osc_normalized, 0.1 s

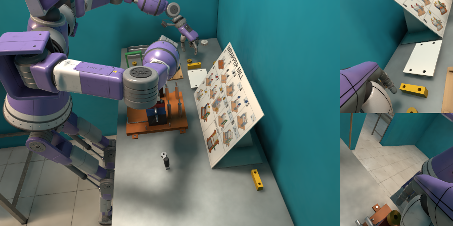R 337 -78 156, 0 0 -100, -94 -35 0, 40, tips 15 9 124, 15 84 126, 7 43 74, -10 40 66. L 564 362 72, 0 0 -100, -76 65 0, 36, tips 15 -12 125, 15 -82 126, 6 -43 74, -10 -40 66. Base. Camera 408 -871 878, 1 70 -71, 99 -9 -7

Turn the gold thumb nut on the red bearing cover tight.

[0.038, 0.019, 0.000, 0.000, -0.001, -0.015, 0.18, 0.000, 0.000, 0.000, 0.000, 0.000, 0.000, 0.000, 0.000, 0.000, 0.000, 0.000, 0.000, 0.000, 0.000, 0.000, 0.000, 0.000, 0.000, 0.25, 0.000, 0.000, 0.000, 0.000, 0.000, 0.000, 0.000, 0.000, 0.000, 0.000, 0.000, 0.000, 0.000, 0.000, 0.000]
